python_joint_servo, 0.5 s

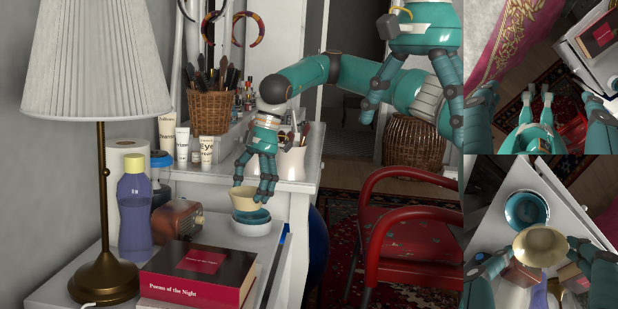R joints -36 96 64 120 -91 68 120, 422 -447 771, 26 0 -97, 0 100 0, 79, tips 0 -50 146, 12 46 147, -12 48 147. L joints 152 43 -81 83 -60 100 -14, 474 -13 1002, 0 0 -100, 0 -100 0, 126, tips 0 75 145, 12 -74 147, -12 -74 147. Torso joints 288. Camera 972 343 1094, -52 -82 -24, -85 53 3
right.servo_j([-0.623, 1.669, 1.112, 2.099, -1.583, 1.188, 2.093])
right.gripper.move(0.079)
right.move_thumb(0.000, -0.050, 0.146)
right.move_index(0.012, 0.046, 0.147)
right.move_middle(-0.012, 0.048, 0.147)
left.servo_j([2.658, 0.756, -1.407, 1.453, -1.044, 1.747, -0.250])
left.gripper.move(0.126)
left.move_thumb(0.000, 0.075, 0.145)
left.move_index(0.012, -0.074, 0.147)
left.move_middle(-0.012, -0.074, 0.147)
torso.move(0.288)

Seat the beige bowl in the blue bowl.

right.servo_j([-0.663, 1.553, 1.075, 2.134, -1.629, 1.149, 2.015])
right.gripper.move(0.065)
right.move_thumb(0.000, -0.040, 0.146)
right.move_index(0.012, 0.039, 0.147)
right.move_middle(-0.012, 0.039, 0.146)
left.servo_j([2.658, 0.756, -1.407, 1.454, -1.044, 1.747, -0.249])
